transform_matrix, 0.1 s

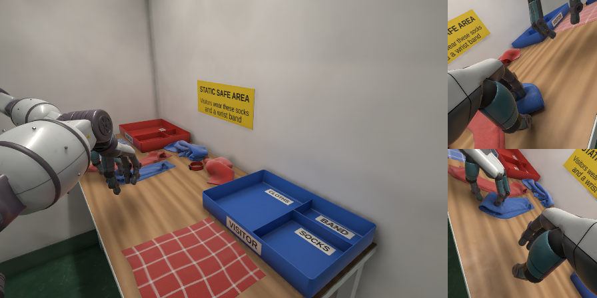R 513 -136 91, 0 0 -100, 75 66 0, 44, tips 21 26 153, 30 90 155, 6 90 154. L 524 95 29, 22 -17 -96, -77 57 -27, 42, tips 21 -27 153, 30 -89 155, 6 -90 154. Base. Camera 382 -884 477, 54 76 -36, 82 -57 1
right matrix: -0.661 0.750 -0.002 0.513 0.750 0.661 0.000 -0.136 0.001 -0.001 -1.000 0.091; gripper: 0.044; thumb: 0.021 0.026 0.153; index: 0.030 0.090 0.155; middle: 0.006 0.090 0.154
left matrix: -0.598 -0.772 0.216 0.524 -0.801 0.575 -0.166 0.095 0.004 -0.273 -0.962 0.029; gripper: 0.042; thumb: 0.021 -0.027 0.153; index: 0.030 -0.089 0.155; middle: 0.006 -0.090 0.154
base: 0.000 0.000 0.000

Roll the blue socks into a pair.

right thumb: 0.022 0.025 0.153; index: 0.030 0.090 0.154
left matrix: -0.598 -0.772 0.216 0.525 -0.801 0.575 -0.166 0.095 0.004 -0.273 -0.962 0.027; gripper: 0.043; index: 0.030 -0.089 0.154
